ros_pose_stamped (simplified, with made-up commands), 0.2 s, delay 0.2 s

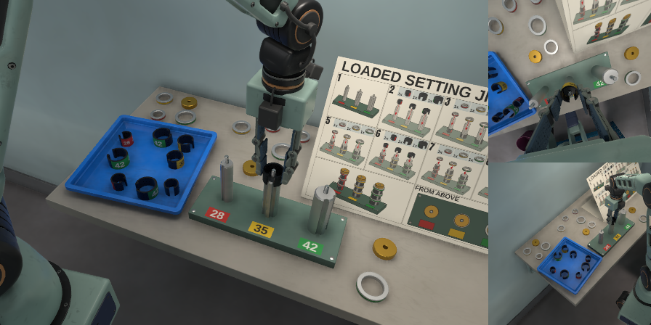R 376 -289 149, 1 -1 -100, -25 -97 1, 38. Base. Camera -133 -333 653, 70 14 -70, 22 -98 2
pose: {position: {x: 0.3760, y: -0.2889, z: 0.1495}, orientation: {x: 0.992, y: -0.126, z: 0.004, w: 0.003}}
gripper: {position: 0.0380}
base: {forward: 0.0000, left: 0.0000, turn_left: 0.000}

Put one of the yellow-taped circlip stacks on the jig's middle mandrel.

pose: {position: {x: 0.3761, y: -0.2891, z: 0.0897}, orientation: {x: 0.992, y: -0.126, z: 0.004, w: 0.003}}
gripper: {position: 0.0002}
